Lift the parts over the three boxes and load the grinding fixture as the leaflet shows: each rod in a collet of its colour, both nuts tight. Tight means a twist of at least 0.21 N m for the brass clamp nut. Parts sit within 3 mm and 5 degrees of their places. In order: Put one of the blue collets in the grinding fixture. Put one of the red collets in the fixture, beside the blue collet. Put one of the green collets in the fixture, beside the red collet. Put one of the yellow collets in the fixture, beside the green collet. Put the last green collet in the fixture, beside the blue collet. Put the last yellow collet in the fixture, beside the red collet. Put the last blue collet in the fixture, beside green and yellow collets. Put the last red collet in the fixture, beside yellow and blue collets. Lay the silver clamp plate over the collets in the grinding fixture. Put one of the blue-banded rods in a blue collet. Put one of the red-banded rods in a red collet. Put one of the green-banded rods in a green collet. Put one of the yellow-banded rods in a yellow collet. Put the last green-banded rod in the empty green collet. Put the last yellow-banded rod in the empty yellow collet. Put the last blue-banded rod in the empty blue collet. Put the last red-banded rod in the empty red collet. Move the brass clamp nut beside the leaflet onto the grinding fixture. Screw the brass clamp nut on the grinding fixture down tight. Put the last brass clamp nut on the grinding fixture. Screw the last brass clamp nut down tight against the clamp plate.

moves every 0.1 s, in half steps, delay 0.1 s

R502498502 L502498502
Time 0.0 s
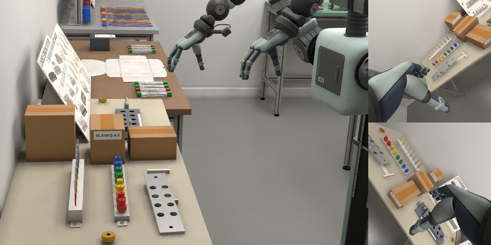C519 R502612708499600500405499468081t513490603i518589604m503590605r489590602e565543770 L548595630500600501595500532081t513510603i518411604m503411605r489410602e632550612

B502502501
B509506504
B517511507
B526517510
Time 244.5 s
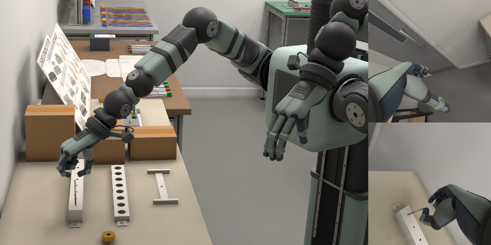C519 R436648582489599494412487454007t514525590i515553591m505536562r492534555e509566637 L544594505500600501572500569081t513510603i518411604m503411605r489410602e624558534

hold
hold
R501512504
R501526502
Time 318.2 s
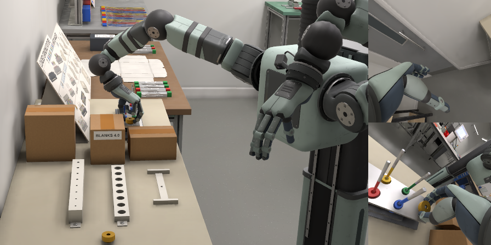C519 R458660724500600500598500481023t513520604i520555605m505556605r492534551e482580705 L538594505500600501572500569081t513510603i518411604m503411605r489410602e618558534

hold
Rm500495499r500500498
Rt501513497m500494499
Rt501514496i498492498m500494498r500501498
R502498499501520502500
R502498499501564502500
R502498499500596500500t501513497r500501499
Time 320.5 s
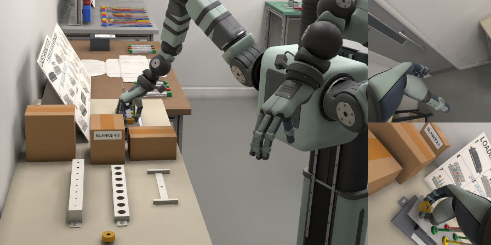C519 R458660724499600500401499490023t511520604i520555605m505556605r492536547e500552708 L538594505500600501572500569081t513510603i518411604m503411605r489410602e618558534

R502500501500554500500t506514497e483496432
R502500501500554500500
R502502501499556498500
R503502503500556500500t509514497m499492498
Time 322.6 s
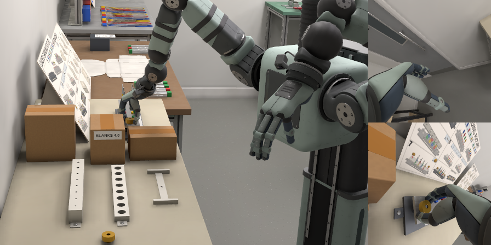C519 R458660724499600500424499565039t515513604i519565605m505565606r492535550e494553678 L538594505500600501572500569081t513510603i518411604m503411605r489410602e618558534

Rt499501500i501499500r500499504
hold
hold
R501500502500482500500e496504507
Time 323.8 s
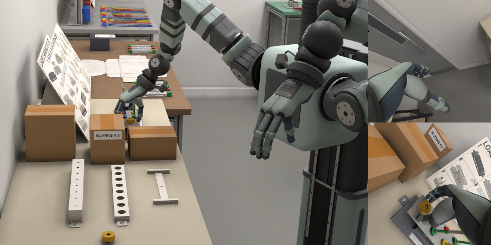C519 R458661724500600500405500470042t513512604i520567605m505566606r492534555e494557705 L538594506500600501572500569081t513510603i518411604m503411605r489410602e618558534

R502498499500496500500
hold
Rt499502500i500499500m500497499
Rt499505500i500495500m500494499
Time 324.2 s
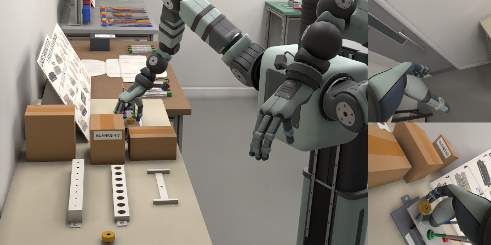C519 R458661724500600500408500460042t513512604i520567605m505566606r492534555e494558707 L538594505500600501572500569081t513510603i518411604m503411605r489410602e618558534

hold
Rt500504500i500495500m500495500
Rt500504500i500496500m500496500
R502498499i500496500m500496500
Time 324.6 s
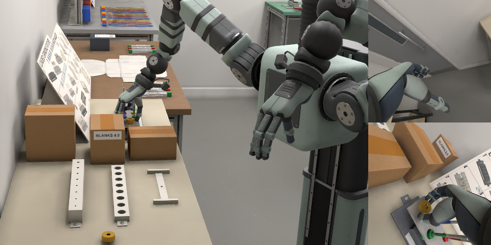C519 R458661724500600500408500461033t512516604i520563605m505561605r492534555e494558707 L538594505500600501572500569081t513510603i518411604m503411605r489410602e618558534

Rt500503500i500496500m500496500
Rt500504500i500496500m500496500
Rt500499500i500496500m500501500
Ri500496500m500501500
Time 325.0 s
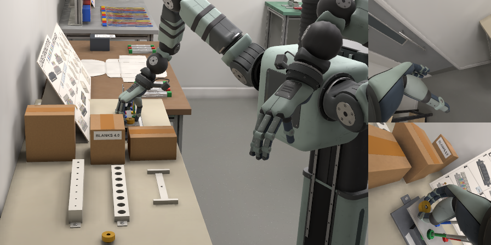C519 R458660724500600500408500461026t512518604i520558605m505557605r492534555e494558707 L538594505500600501572500569081t513510603i518411604m503411605r489410602e618558534

Rt500503499i499500500m500498499
Rt501508499i499499500m500495499r500500499
Rm500496499r500500497
Rt501508499i500497499m500496499
Ri500496499
Rr500500498
Rt500508498r500500498
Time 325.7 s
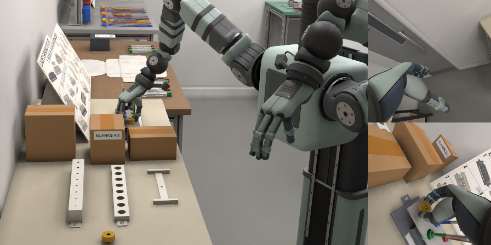C519 R458660724500600500408500461024t513520604i520556605m505556605r492534551e494558707 L538594505500600501572500569081t513510603i518411604m503411605r489410602e618558534

Rr500500498
Rr500500498
Rt501510498i499496499m500494498r500501498
R502498499t501518496i499492498m499491497
R503498497t502522493i498490497m499489496r500501499
Rt502523493i498490497r500501499
Rt503525492i498488496m500487495
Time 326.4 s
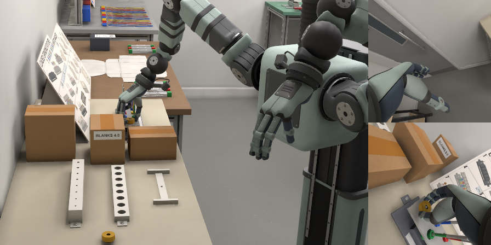C519 R458660724500600500408500461022t512521604i520556605m505556605r492535549e494558707 L538594505500600501572500569081t513510603i518411604m503411605r489410602e618558534

Rr500501499
R501498498500502500500
R501498498500514500500t503528490i499487496m500486494
R502498499500526500500t504531487i498486495m500484493
R502498499500532500500
R502498499501534502500t506531488
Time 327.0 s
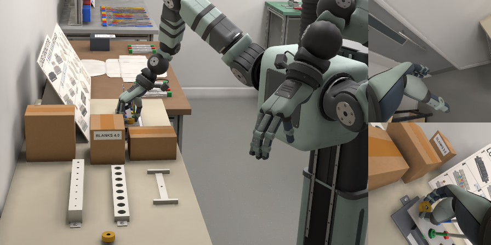C519 R458660724500600500406500467021t511521604i520555605m505555605r492536547e494557705 L538594505500600500572500569081t513510603i518411604m503411605r489410602e618558534

R502498499501534502500
R502500499500532500500e493496462
R502500501500534500500t512531488
R502498501500534500500
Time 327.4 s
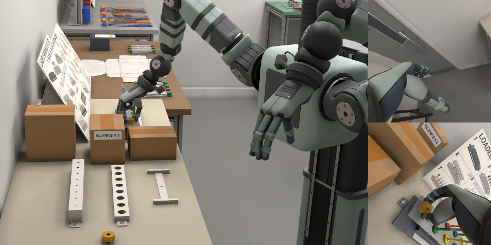C519 R458660724500600500400500493021t505521604i520554604m507556605r492536547e494555699 L538594505500600501572500569081t513510603i518411604m503411605r489410602e618558534

R502498501500534500500
R502500501500534500500t516531488i498488496m497482492
R502500501500534500500
R504498501500534500500t518531487
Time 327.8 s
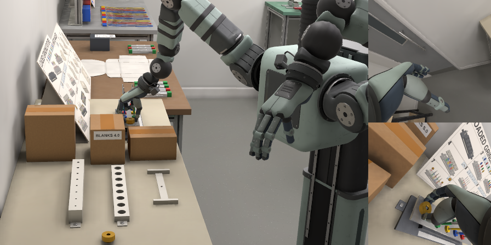C519 R457660724499600500401499515020t504522604i520553604m507556605r492536547e493555691 L538594505500600501572500569081t513510603i518411604m503411605r489410602e618558534

R504498499500534500500
R503500497500536500500t519530487i498486495m501485493
R503498497499536498500
R499498490499534498500t517528488i497483494m501489495
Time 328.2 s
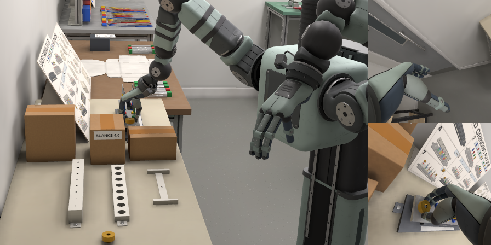C519 R458661725499600501409499541017t507524603i520556605m504551604r492536547e492555682 L538594506500600500572500569081t513510603i518411604m503411605r489410602e618558534

R497498490500532500500
R497498488501530502500t517527488i496482493m499489494
R496498487498520501500
Ri498481493m500495497
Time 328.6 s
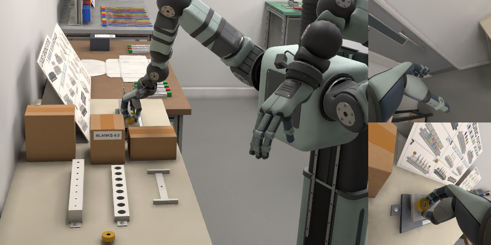C519 R459661726500600501422499562012t508527603i519556605m505547603r492536547e491558672 L538594506500600500572500569081t513510603i518411604m503411605r489410602e618558534

Ri499480493m501497499
hold
Rt512519493i499485495m500498499
Rt504506499i498495499m500499500
Rt499500500i499500500m499500500
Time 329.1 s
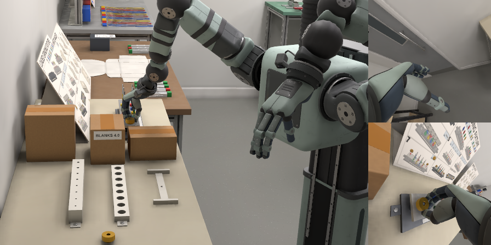C519 R459661726500600501424500565011t509527603i520557605m505546602r492536547e491558670 L538594506500600500572500569081t513510603i518411604m503411605r489410602e618558534

Rt500499500i499501500m500500499
Rm500501499
R492498486t502499500i499501500
Rt503498500i499502500m500502500
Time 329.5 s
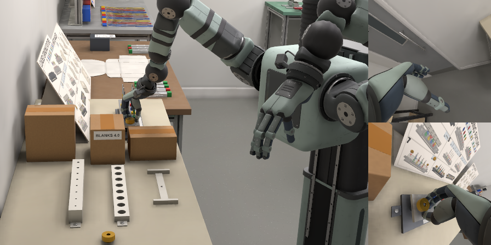C519 R459661726500600501424500565016t506525603i519559606m504548602r492536547e491558670 L538594506500600500572500569081t513510603i518411604m503411605r489410602e618558534

Rt504492501i500507500m501509501r500499502
R492498488499498502500t506487501i501510500m501516502r500499504
Rt506486501m502518501r500499504
Rt504492500i501503499m502515500r500499505
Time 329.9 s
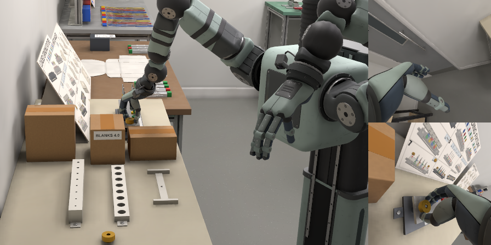C519 R458660724500600500424499565032t510518604i519565606m504559604r492535549e491558669 L538594505500600501572500569081t513510603i518411604m503411605r489410602e618558534

Rt501498501i501499500m501504501r500499504
Rt499502501m500498501r500499503
R501500504t499502500i500498500r500500502
R501500504500494500500i500499500m500497500
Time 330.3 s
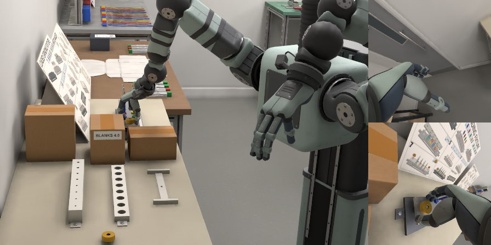C519 R458660724499600501424499564045t513510605i520568605m506570605r492534554e491558669 L538594505500600501572500569081t513510603i518411604m503411605r489410602e618558534

R501500502499464498500e495498539
R501500502498432499500m500499500
R501498502498414501500
R503498503499412502500
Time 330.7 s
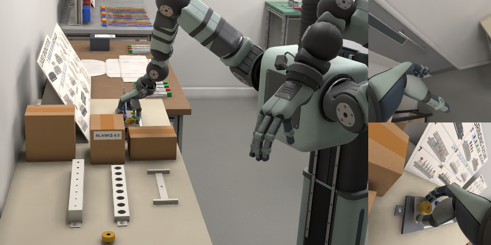C519 R458660723501600500410501543042t513512604i520567605m506567605r492534555e491556679 L538595505500600501572500569081t513510603i518411604m503411605r489410602e618558534

R501498502499408502500
R500500500498402501500e503526591
R502500499500422500500
R504498499500460500500
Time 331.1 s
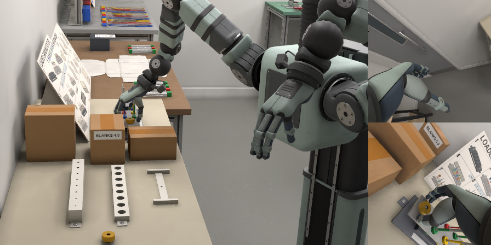C519 R458660724500600500403500477042t513512604i520567605m505567605r492534555e493558702 L538594505500600501572500569081t513510603i518411604m503411605r489410602e618558534

hold
hold
R502498501
Rt500503500i500496500m500496500
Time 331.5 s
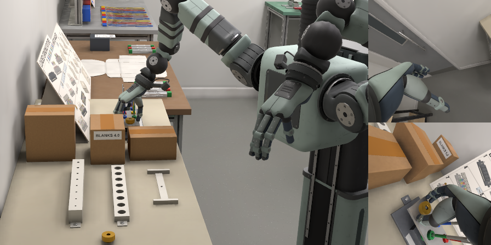C519 R458660724500600500408500460042t513512604i520567605m505567605r492534555e493559705 L538594505500600501572500569081t513510603i518411604m503411605r489410602e618558534

Rt500505500i500495500m500495500
Ri500495500m500495500
Rt500504500i500494500m500495500
Rt500504500i500494500m500495500
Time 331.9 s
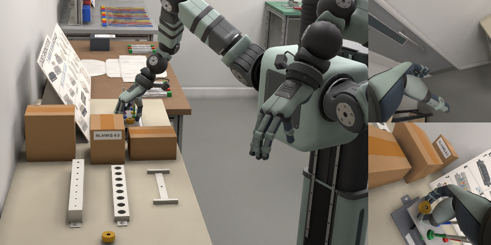C519 R458660724500600500408500461034t513516604i520562605m505562605r492534555e493559705 L538594505500600501572500569081t513510603i518411604m503411605r489410602e618558534

Ri500494500m500495500
Rt500503500i500494500m500495500
Rt500499500i500494500m500497500
Rt500502500i500498499m500499499
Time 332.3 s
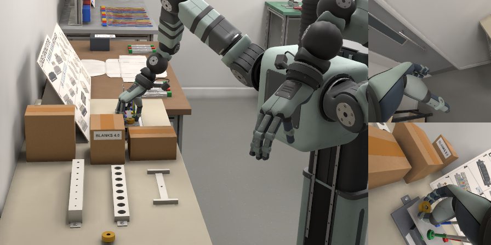C519 R458660724500600500408500461026t513518604i520556606m505557606r492534555e493559705 L538594505500600501572500569081t513510603i518411604m503411605r489410602e618558534

Rt500507499i499497499m500497499r500500499
Rt501511498i499497498m500496498r500500497
Rt501508498i499497499m500497499
Rt501508499i499495499m500495499
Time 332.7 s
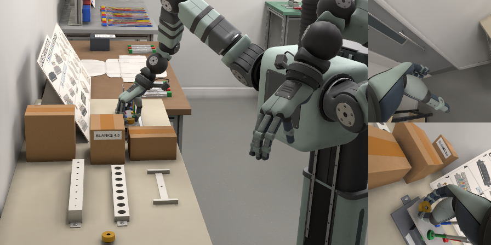C519 R458660724500600500408500461024t513519604i520555605m505557605r492534554e493559705 L538594505500600501572500569081t513510603i518411604m503411605r489410602e618558534

Rr500500498
Rr500500498
Rr500500498
hold
Rr500500498
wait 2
R502500501t500508498r500501498
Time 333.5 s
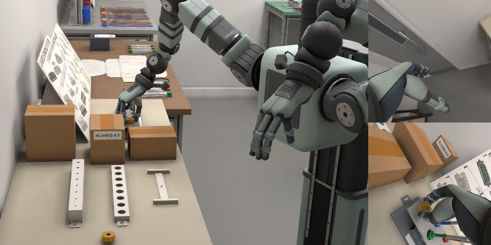C519 R458660724500600500408500461024t513519605i520555606m506556606r492534549e493559705 L538594505500600501572500569081t513510603i518411604m503411605r489410602e618558534

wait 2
R503500503t501514497i499493498m499493497
R504500505t502521494i499489497m499489496
Rt502523493i499488496m499488495r499501500
Rt502525491i498486495m500487494
R501500504t502528489i497484494m500486493
R501500504500502500500t502529488m500485493
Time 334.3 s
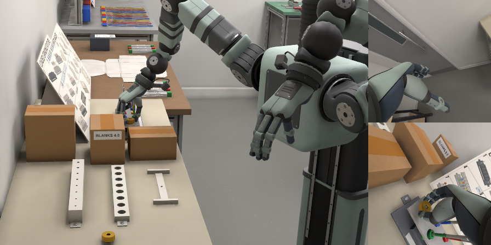C519 R458660724500600500408500461022t513521604i520555606m505556605r491536547e493559706 L538594505500600501572500569081t513510603i518411604m503411605r489410602e618558534

R503500503500514500500
R501500504501526502500t502529489r500500499
R501500504502532501500m499485494
R501500504502534499500
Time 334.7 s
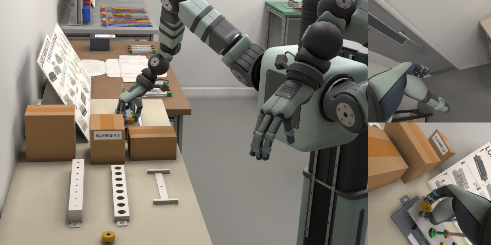C519 R458661724500600500405500469021t512521604i520555605m506556605r491536547e493559704 L538594505500600501572500569081t513510603i518411604m503411605r489410602e618558534

R502500506500534500500
R500500506500534500500
R500500508502536499500t509528489m499484493
R500500508502536499500
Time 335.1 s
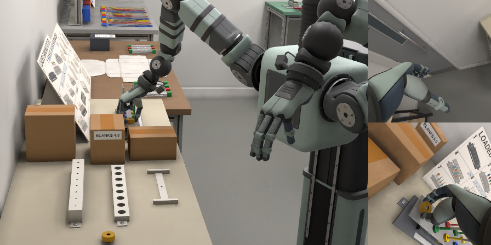C519 R458661723500600500400500496020t506522604i520553605m505556605r491536546e493557699 L538594505500600501572500569081t513510603i518411604m503411605r489410602e618558534

R500500508502536499500t513529489
R501500510500536500500
R503500510501536502500t516529489
R503500510502536501500
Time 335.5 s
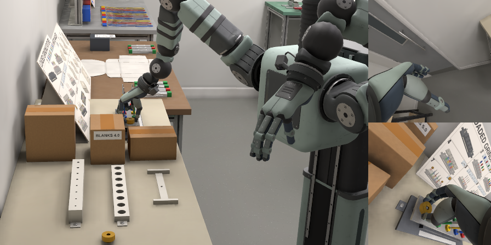C519 R457660724500600500402500520020t505522603i521553605m505555605r491536546e492556691 L538594505500600501572500569081t513510603i518411604m503411605r489410602e618558534

R502500501500534500500t515529488i497484494m500487494
R502500499500534500500
R501500498500536500500t515529488i497482493m500490495
R498498494500534500500i496481492m500494497
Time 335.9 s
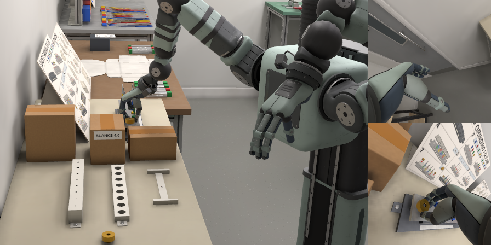C519 R458661726499600501410499544016t509523603i521555605m505549603r491536546e491556682 L538594506500600500573500569081t513510603i518411604m503411605r489410602e618558534

R498498492500534500500
R498498492500532500500
R495498489498520501500i498481493m500498500
hold
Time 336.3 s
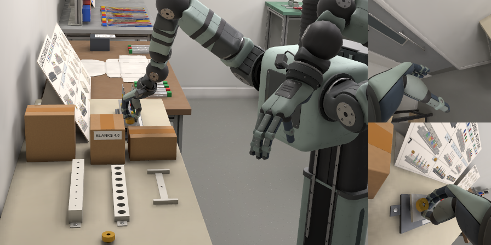C519 R459661726500600501423499564011t509526603i519555605m505545601r491536546e491558671 L538594506500600500572500569081t513510603i518411604m503411605r489410602e618558534

Rt515525489i498480492m500501501
hold
Rt512519493i497484494
Rt504507499i499494499
Rt500499500i501500500
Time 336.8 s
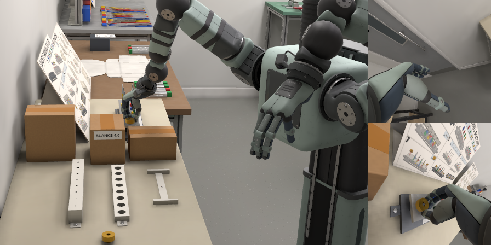C519 R459661726501600501424500565012t509526603i520555605m504546602r491536546e491559670 L538594506500600500572500569081t513510603i518411604m503411605r489410602e618558534

Ri501501500
Rm500501500
Rt502500500i500501500m500501500
Rt503498500i500503500m500503500
Rt505494500i500507499m501511501r500499503
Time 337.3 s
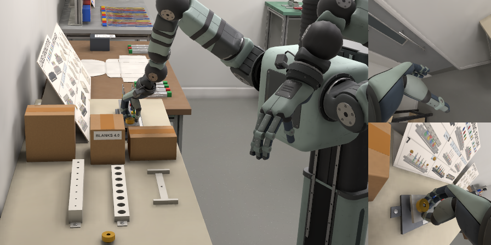C519 R459661726501600501424500565016t506524603i521557606m504547602r491536546e491559670 L538594505500600500572500569081t513510603i518411604m503411605r489410602e618558534

Rt507489501i499509500m501518502r500499504
Rt507487501i499508500m502521502r500499504
Rt506489501i499504500m501513501r501499505
Rt501497501i500501500m500503501r501499504
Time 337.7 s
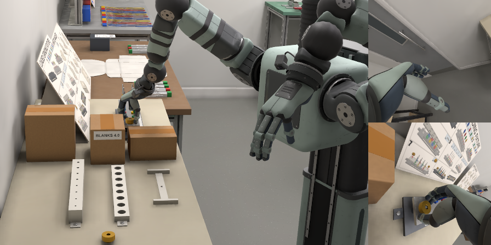C519 R457660724500600500424500564039t512513604i520566605m505564604r491535550e491559669 L538594505500600501572500569081t513510603i518411604m503411605r489410602e618558534

Rt499502500r500499504
R502500501t498504500
R501500498500494500500
R501500498500464500500m500499500r500500501e494500531
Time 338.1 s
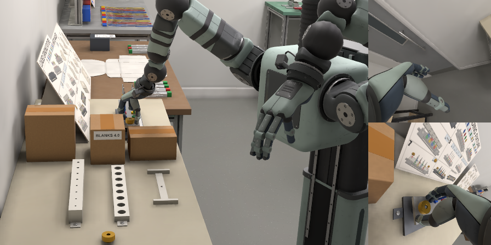C519 R458660725500600500424500564044t513511604i520567605m505567605r491534555e491558669 L538594505500600501572500569081t513510603i518411604m503411605r489410602e618558534

R502500499498432501500
R501500504498416501500
R502498506498410501500
R501498504498408501500
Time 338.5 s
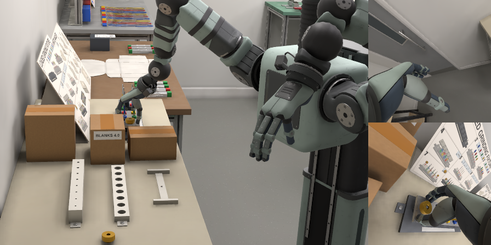C519 R458661724500600500404500528042t513512604i520567605m505567605r491534556e491556685 L538594505500600501572500569081t513510603i518411604m503411605r489410602e618558534

R500498500499404502500
R502498499501422502500
R502498499500460500500
R502498499
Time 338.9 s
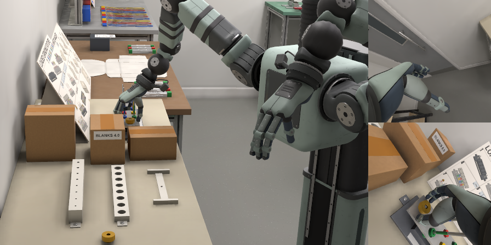C519 R458661724500600500405500470042t513512604i520567605m505567605r491534556e493559704 L538594505500600501572500569081t513510603i518411604m503411605r489410602e618558534

hold
hold
Rt500503500i500496500m500497500
R502500501t500505500i500495500m500495500
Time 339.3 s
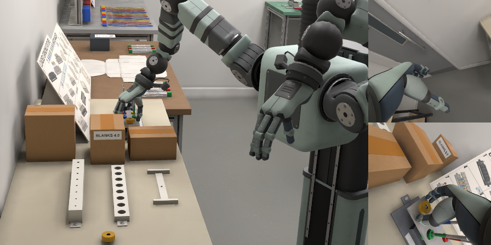C519 R458660724500600500408500461042t513512604i520567605m505567605r491534556e493560705 L538594505500600501572500569081t513510603i518411604m503411605r489410602e618558534

Ri500495500m500495500
Rt500504500i500494500m500495500
Rt500504500i500494500m500495500
Rt500504500i500494500m500495500
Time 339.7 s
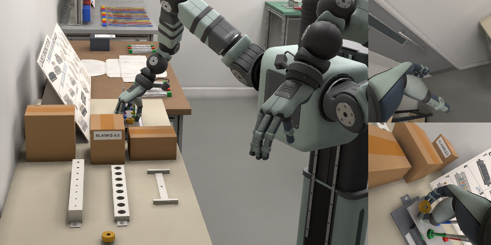C519 R458661724500600500408500461032t513517604i520561606m505561605r491534556e493560705 L538594505500600501572500569081t513510603i518411604m503411605r489410602e618558534

Rt500504500i500494500m500495500
Rt499500500i500498500m500495500
Rt500503499i499498499m500499499
Rt500508498i499496498m500498498r500500498
Rt501513497i499494498m500496498
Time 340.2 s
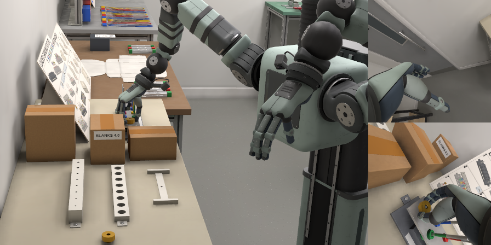C519 R458661724500600500408500461025t513519604i520556606m505557605r491534556e493560705 L538594505500600501572500569081t513510603i518411604m503411605r489410602e618558534

Rr500500497
Rm500495499
Rt500510498r500500498
Rm500495498r500500498
Rr500500498
hold
Rr500500498
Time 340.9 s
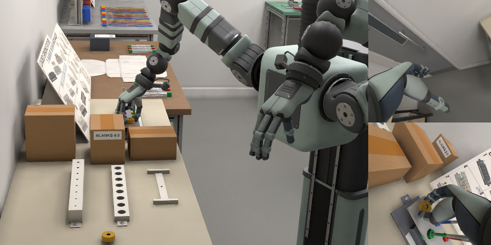C519 R458661724500600500408500461023t513520604i520556605m505556605r491534551e493560705 L538594505500600501572500569081t513510603i518411604m503411605r489410602e618558534

hold
Rt501518495i499490497m500492497r500501498
Rt502528490i498485496m499487495
Rt503529489i498485495m499486494
Rt503530488i497484494m500486494r500501499
hold
Rt502529488r500501499
R502498501501506502500
R502498501501520502500
